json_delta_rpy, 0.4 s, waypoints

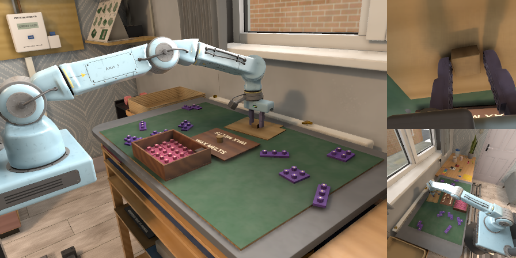R 761 -144 27, 0 0 -100, 15 -99 0, 32. Base. Camera 17 -918 431, 49 79 -37, 83 -55 -8

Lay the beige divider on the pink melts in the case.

{"arm": {"position": {"x": 0.0, "y": -0.1, "z": -1.8}, "rotation": {"roll": -0.4, "pitch": -0.4, "yaw": 0.0}, "grip": 0.28}, "base": {"forward": 0.0, "left": -0.2, "turn_left": 0.0}}
